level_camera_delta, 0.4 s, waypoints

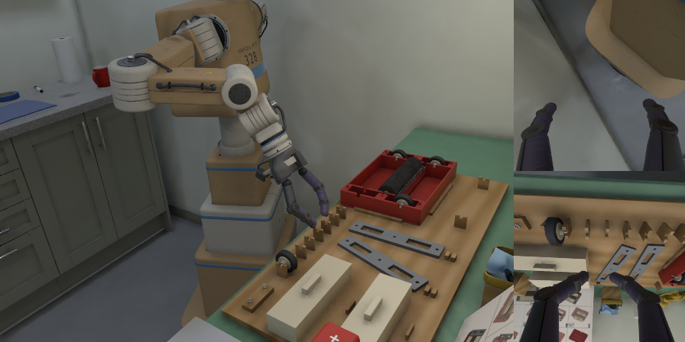R 79 471 755, 43 84 -33, 61 -1 80, 30, tips 0 -24 146, 0 23 147. L -1 946 1700, 8 100 -2, -89 7 -45, 126, tips 0 75 146, 0 -74 147. Base. Camera 1409, -4 43 90, 100 9 0

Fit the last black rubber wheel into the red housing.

R430508458501500503501t500500500i500500500 L500500500t500500500i500500500 B500500500
